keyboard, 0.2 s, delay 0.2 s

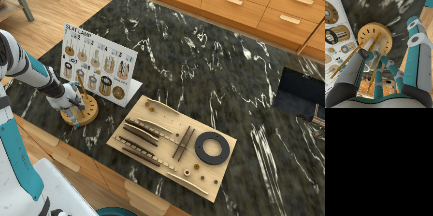R -342 786 523, -3 96 28, -99 1 -12, 9, tips 0 -13 146, 93 -30 143, 8 9 146, -8 9 146, -93 -30 143. Base. Camera 954, 6 83 55, 100 -7 0

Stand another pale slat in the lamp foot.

> d33 r38 k1 e4 z3 index 8 -2 -6 middle 0 1 0 little -7 -2 -5
